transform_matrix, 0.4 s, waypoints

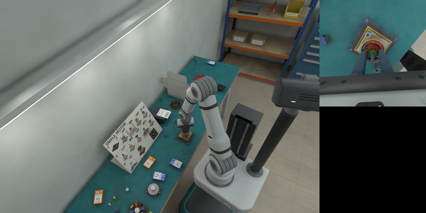R -115 -355 103, -10 -9 -99, -70 72 1, 26. Base. Camera 555 119 1273, -46 -49 -74, -63 77 -11
matrix: -0.711 -0.696 -0.100 -0.115 -0.690 0.718 -0.089 -0.355 0.133 0.006 -0.991 0.103; gripper: 0.026
base: 0.000 0.000 0.000

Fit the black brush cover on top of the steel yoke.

matrix: -0.714 -0.693 -0.097 -0.118 -0.688 0.721 -0.086 -0.357 0.129 0.005 -0.992 0.146
